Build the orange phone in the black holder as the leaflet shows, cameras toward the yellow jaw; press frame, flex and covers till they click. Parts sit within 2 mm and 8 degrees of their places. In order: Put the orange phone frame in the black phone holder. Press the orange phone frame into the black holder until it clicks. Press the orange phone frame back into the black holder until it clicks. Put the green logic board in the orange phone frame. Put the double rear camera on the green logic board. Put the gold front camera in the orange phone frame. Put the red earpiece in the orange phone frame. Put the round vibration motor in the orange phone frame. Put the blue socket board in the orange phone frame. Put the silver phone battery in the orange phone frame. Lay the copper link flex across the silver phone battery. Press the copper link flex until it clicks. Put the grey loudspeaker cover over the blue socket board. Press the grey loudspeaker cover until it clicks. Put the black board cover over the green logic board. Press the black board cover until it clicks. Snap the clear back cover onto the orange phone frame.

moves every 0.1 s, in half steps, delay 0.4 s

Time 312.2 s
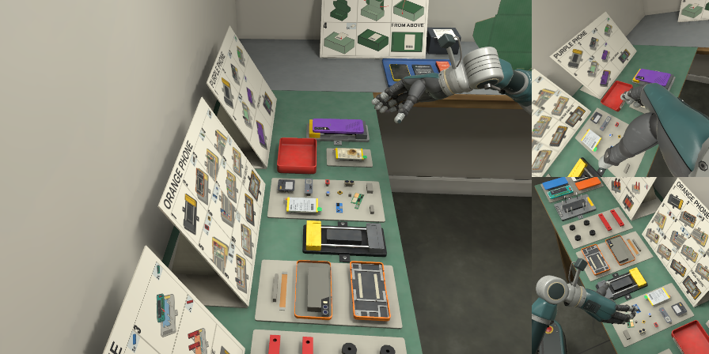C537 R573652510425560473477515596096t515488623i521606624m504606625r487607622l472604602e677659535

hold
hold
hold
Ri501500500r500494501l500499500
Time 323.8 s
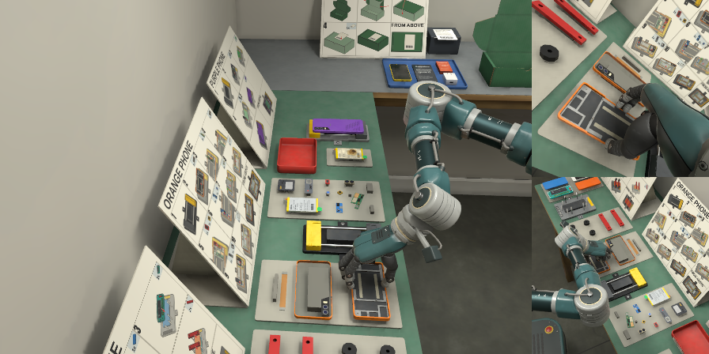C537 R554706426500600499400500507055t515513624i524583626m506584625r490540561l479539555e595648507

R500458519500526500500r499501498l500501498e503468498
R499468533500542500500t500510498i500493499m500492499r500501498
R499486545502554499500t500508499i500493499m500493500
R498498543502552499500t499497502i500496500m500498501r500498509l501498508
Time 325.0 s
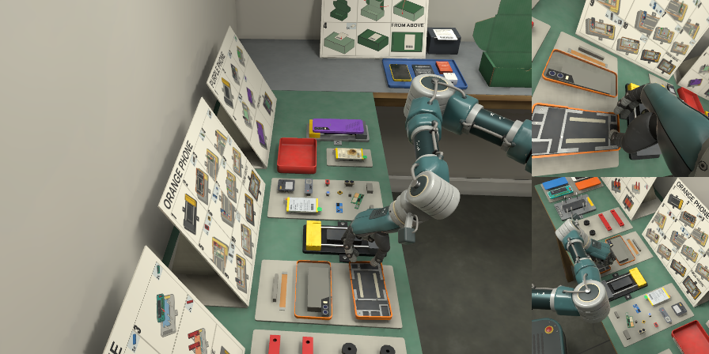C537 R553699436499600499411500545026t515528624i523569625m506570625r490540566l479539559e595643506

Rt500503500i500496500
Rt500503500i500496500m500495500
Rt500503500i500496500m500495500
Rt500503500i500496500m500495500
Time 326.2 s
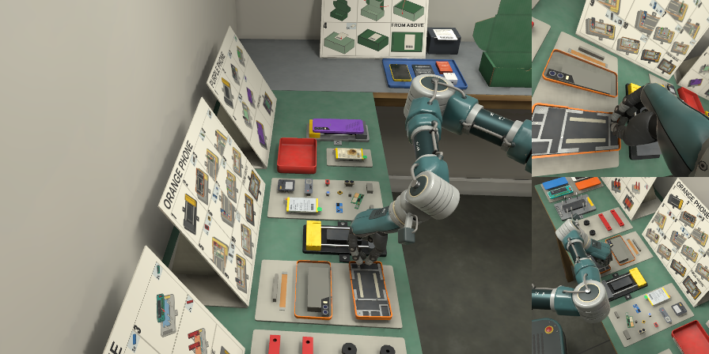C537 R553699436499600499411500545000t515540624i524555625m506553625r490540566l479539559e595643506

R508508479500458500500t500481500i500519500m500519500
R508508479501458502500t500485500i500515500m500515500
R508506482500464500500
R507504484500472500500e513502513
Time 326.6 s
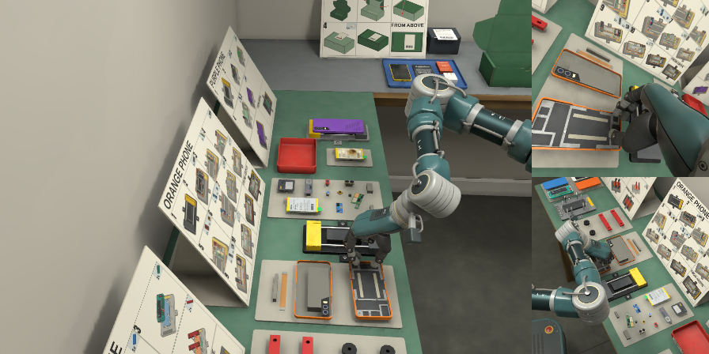C537 R553699435499600499406500535027t515526624i524567625m506568625r490540566l479539559e596643507

R505502488500482500500e509498511
hold
hold
R501500497500500500500
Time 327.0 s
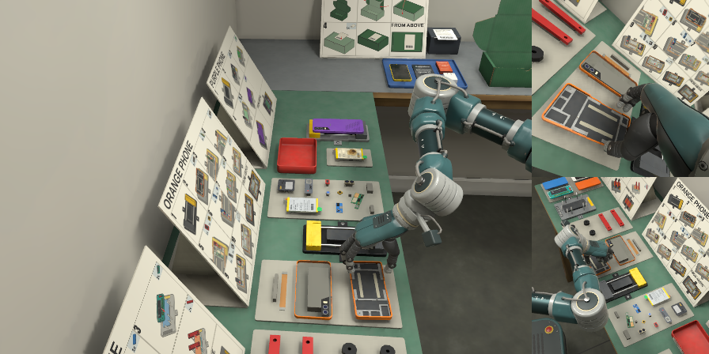C537 R555701431499600499400500508061t515509624i524585625m506585625r490540566l479539559e599645511

hold
R501500497
R495512484
R492524470
R493528472
R496520486500500500500
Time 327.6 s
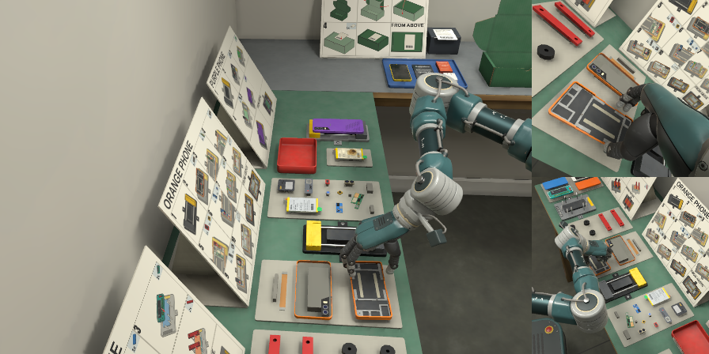C537 R555701431499600499400499502063t515508624i524585625m506586625r490540566l479539559e600645511

R501512497
hold
hold
R502502499t499500500
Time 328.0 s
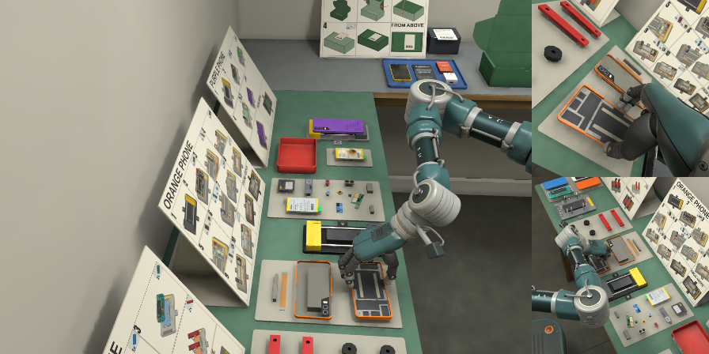C537 R554705426500600499400500502063t515508624i524585625m506586625r490540566l479539559e596647508

R502504499
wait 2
Rt499503500m500497500
Rt500505500m500495500
Rm500499500
Rt500505500m500501500
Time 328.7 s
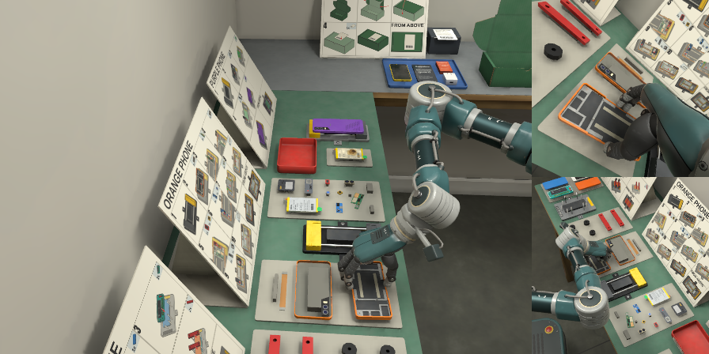C537 R554706427500600499400500503062t515508624i524585625m506585625r490540566l479539559e596648508

Rt500505500
hold
Rt500503500i500498500m500498500
Rt500508500i500496500m500496500r500500499l500500499
Rr500500497l500500497
Ri500496500
Rt500509499i500496500m500496499r500500497
Rt500510499i500495500m500495499r500501497l500501498
Rt500510499i500494500m500494499l500501498
Rt500511499r500501497l501501498
Rt500513499i499494500m500494500l500501498
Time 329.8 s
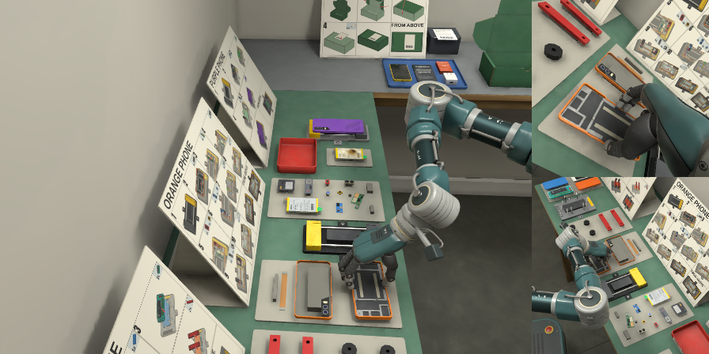C537 R554706427500600499400500503058t515511624i524584625m506585625r490540563l479539557e596648508

R501502497t500514499r500501498l500501498
Rt501515498i499494499m500493499r500501498l500500498
R501502497t501516498r500501498l500500498
hold
Rm500492499r500501498l500501499
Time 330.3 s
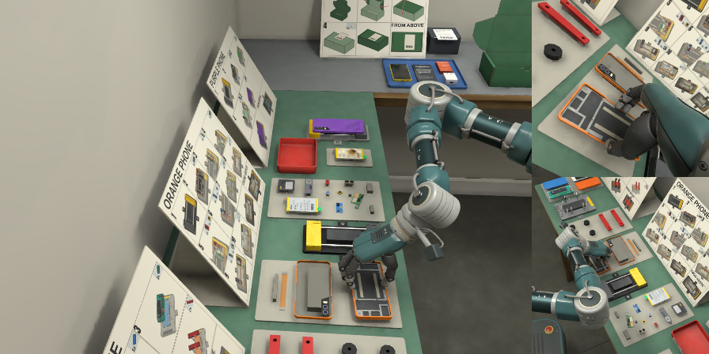C537 R554706427499600499400499503055t515512624i524581625m506583625r490541560l479541554e596648508

hold
R502500499
R501492497
R500482500500502500500
R499466505498510501500
R500456516500522500500e504470500
R498468529500538500500t501514499i500495500m500493499e502476499
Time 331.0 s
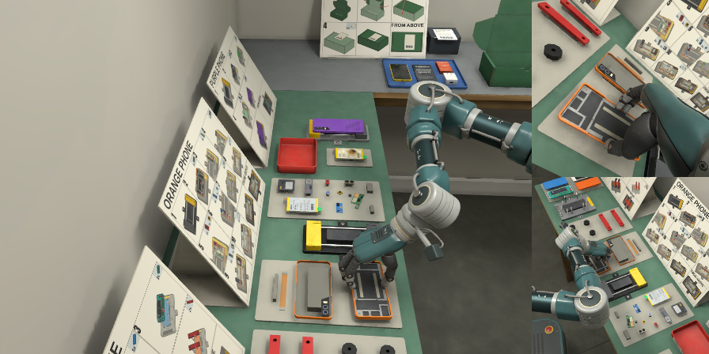C537 R554706427499600499400499503054t515513624i523581625m506583625r490543556l478542551e596648508

R496486537500550500500e498486497
R495498542500556500500
R497500546502560499500
R495500547502562499500e492496491
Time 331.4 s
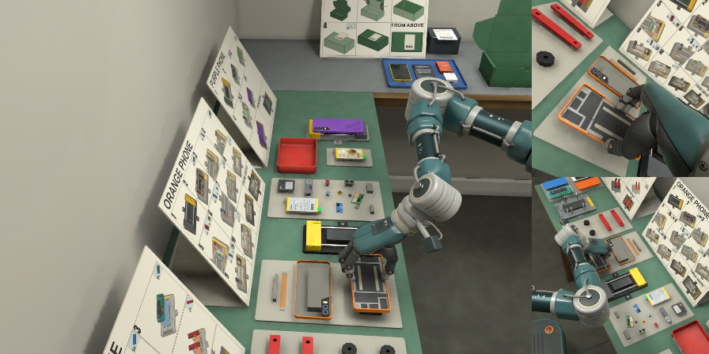C537 R554701428499600498400499510054t515513624i523581625m506583625r490543556l478542551e597645508

R495500547502562499500e495470487
R495498547502562499500e499440482
R495498547502562499500e501430478
R495498547503562501500e502440480
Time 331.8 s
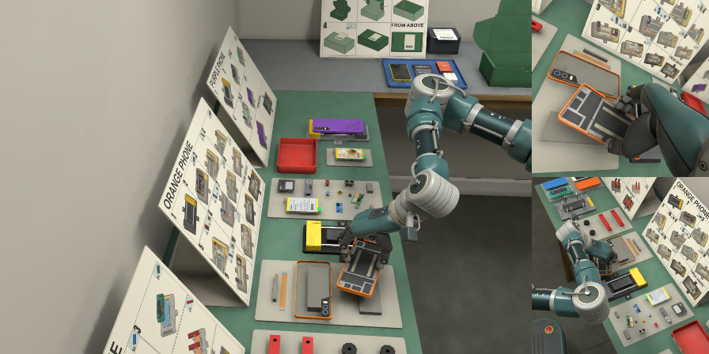C537 R552699437499600498411500545054t515513625i524581625m507584626r490543556l478542551e596643507

R496498549503562501500e503454485
R496498549500560500500e503456482
R495498547500560500500e502470487
R496498544500556500500e503470485
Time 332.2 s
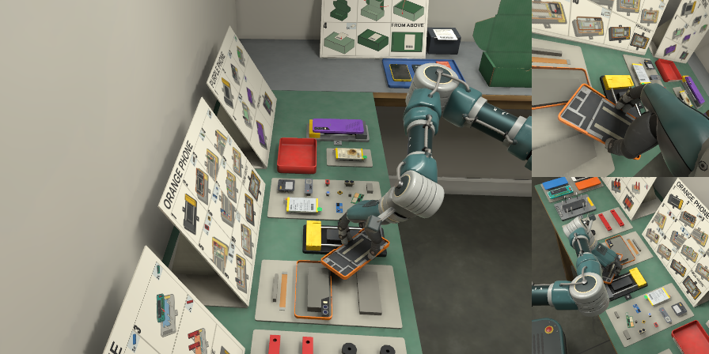C537 R551699447500600499438501579054t515513625i524581625m507584626r490543556l478542551e595634504

R497500539502550499500e499482487
R498506529502538499500e496498493
R500516519502528499500e493514500
R501516509500514500500e496510500
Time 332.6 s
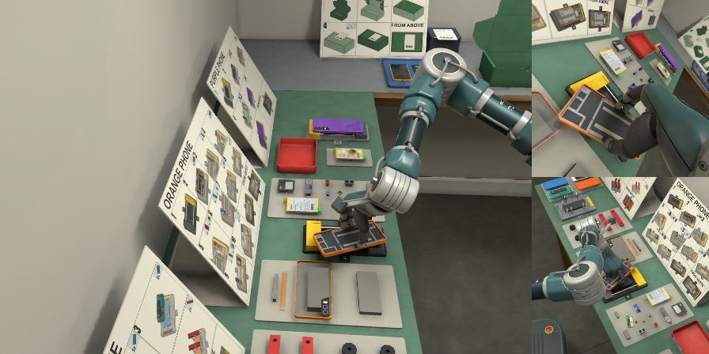C537 R550699457499600499477501597054t515514625i524581625m507584626r490543556l478542551e596625500

Re497504499
R501498497
hold
hold
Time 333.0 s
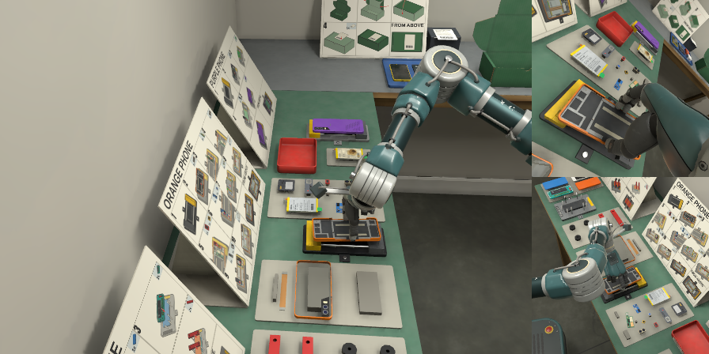C537 R549701464500600500505500600054t515514625i524581625m507584626r490543556l478542551e596624499

hold
R500504496501502502500
R500510496501504502500
hold
hold
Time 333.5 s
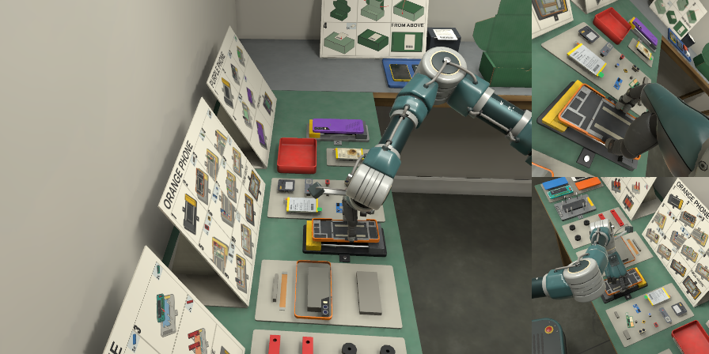C537 R549702465500600499507501600054t515514625i524581625m507584626r490543556l478542551e595625499

Rt501515497i499492499m499490498
R502500496t500510498i500492499m500492499l500500499
Rt499496501i500499500m500500501r500497510l501497508
Rt499497502i501498501m500498501
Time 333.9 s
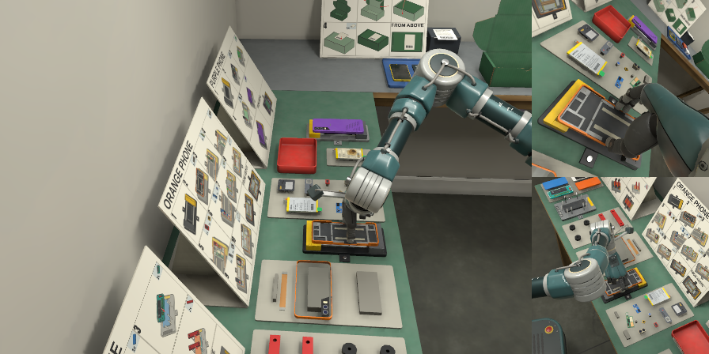C537 R548703464499600500509500600042t515521624i523578625m506579625r490543556l478542551e595625498

Rt499497502i500498501m500497501
Rt500502501
Rt500504500i500495500m500496500
Rt500505500i500495500m500496500
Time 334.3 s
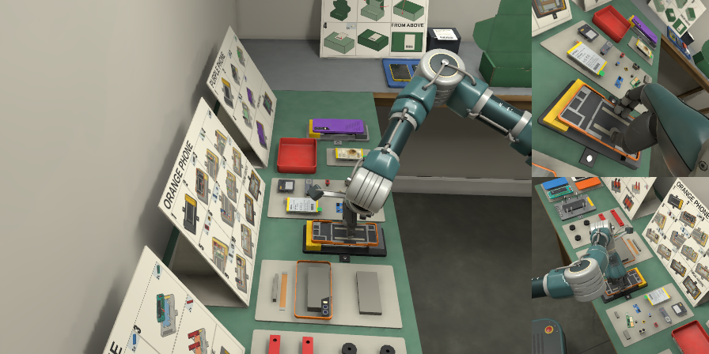C537 R549704464499600500509500600029t515528623i523572625m506573625r490540561l478540555e595625498

Rt500502500i500498500m500499500
R502502499t500494500i500503500m500502500
R502504499t500492500
R501510497t500491500
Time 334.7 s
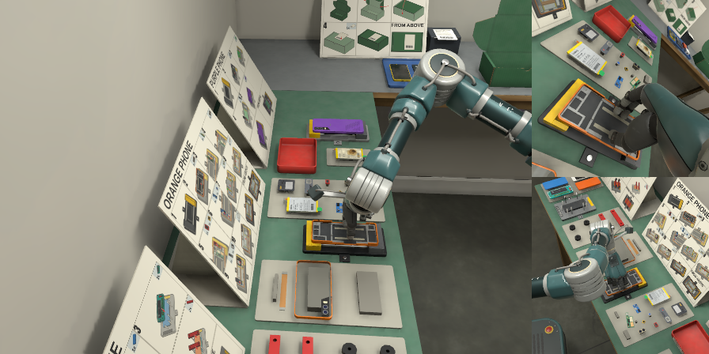C537 R549703464499600500509500600025t515528624i523568625m506569625r490540566l479539559e595625498

R500514496t500492500
R501520495t500491500i500502500
R501528495t500491501
R501534495t501491502m500501501
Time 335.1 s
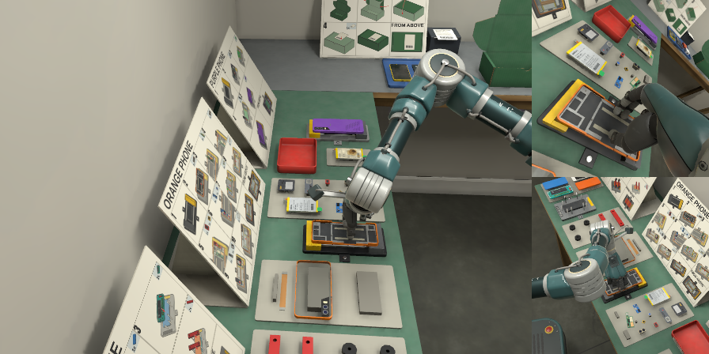C537 R549704464499600500509500600027t515527624i524569625m506570625r490540566l479539559e595626498

R500538496t501493502
R500540496t501500501i500499500m500498500r500501499l500500499
Rt501506500i500496500m500495500r500500497l500500497
Rt502509499i500494499m500494499l501500497
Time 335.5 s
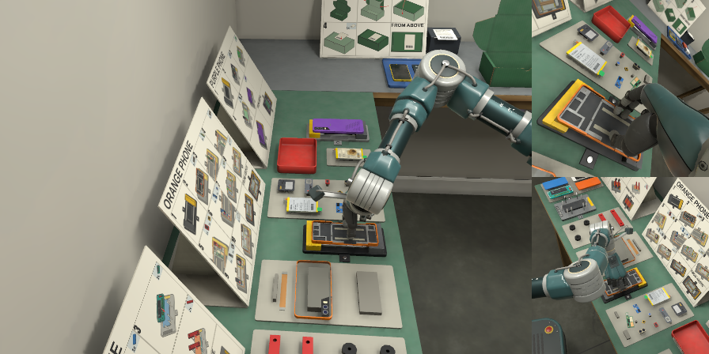C537 R549704464498600500509500600028t514527622i523569625m506570624r490540566l479539559e594626498

Rr500500497
R501542497r500500497l501501498
R502536499t501506500l500500498
R500520500499500498500t501501501i500496500m500503501r500500499l500500499
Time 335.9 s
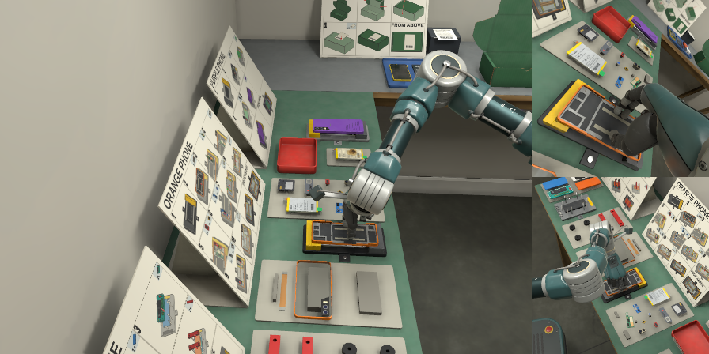C537 R549704464497600500509500600027t514527622i523570625m506569624r490540564l479539558e594627498

R500504500t501493502i500501501m500509502r500500502l500500502
R502500499500500500500t501488502i500506501m500511502r500501504l500500503
R501500497t501487502i500508501m500509501l500500503
R501496495t501487501i500508500r500500502
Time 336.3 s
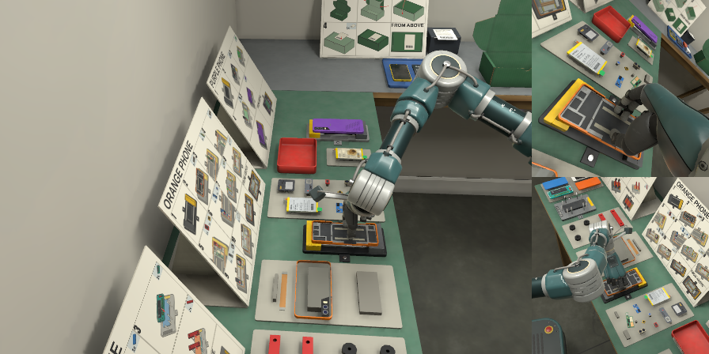C537 R549704464497600500509500600024t515529622i524571625m506564623r490540561l479539555e594627498

R504492495502500499500t501489501i500503500r500500502l500500502
R511482496t500493500
R519478496t500501500i500499500
R515484498
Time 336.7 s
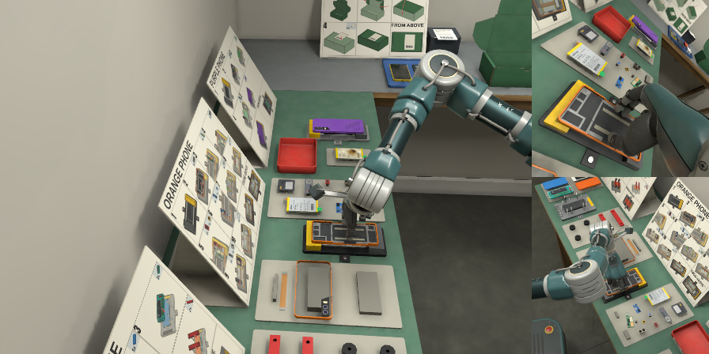C537 R548704464497600500509501600039t515521624i523576626m506575625r490541565l479539558e595626499

R506494499t500504500
R501498497
hold
hold
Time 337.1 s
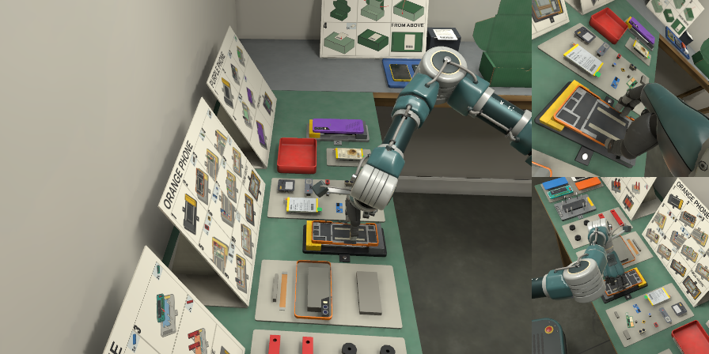C537 R551701464497600500509500600048t515514625i523577626m506576625r490540566l479539559e596625499

Rt500499500i500501500m500499499
Rt499492501i498509501m499487493
Rt499482501i495519501m499472476
Rt500475499i494522500m500472462
Rt500478497i494520497m501481460
Ri496511497m501493476
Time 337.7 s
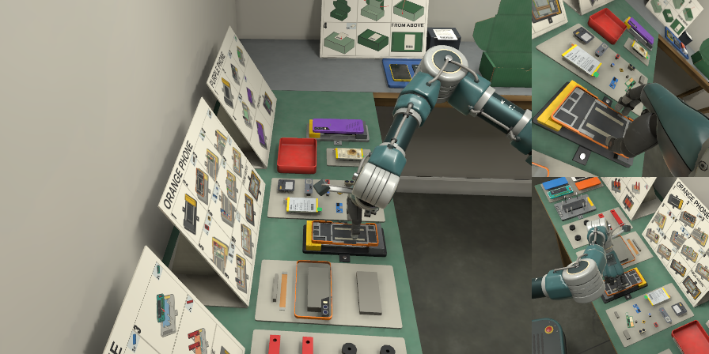C537 R551700464497600500509500600045t515517625i523577625m506576625r490540566l479539560e596624500

hold
Rm500500494
hold
hold
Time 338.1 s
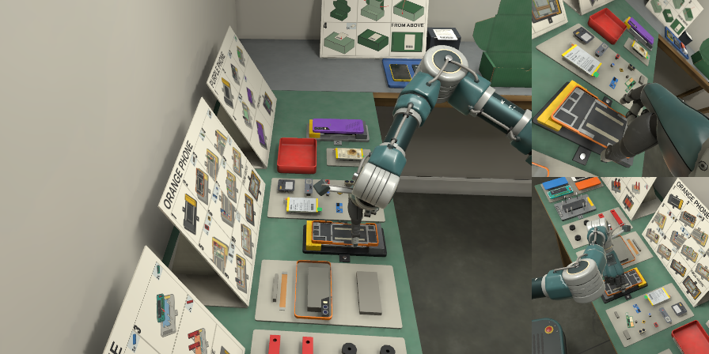C537 R551700464497600500509500600065t515493624i517601626m505545588r490540566l479539560e596624500

hold
hold
R502496503500494500500t501511502i500496502
R504494511500488500500t501516502i500490502
